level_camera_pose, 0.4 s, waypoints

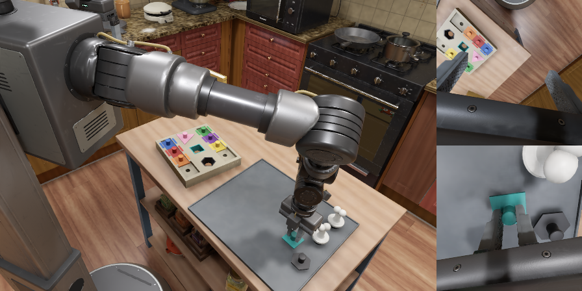R 248 791 544, 0 100 -1, 70 0 -72, 19. L -325 341 858, 0 100 0, -92 0 38, 110. Base. Camera 832, 2 64 77, 100 -2 0
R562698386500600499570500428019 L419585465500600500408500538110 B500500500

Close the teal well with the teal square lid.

R556688394500600500569500428000
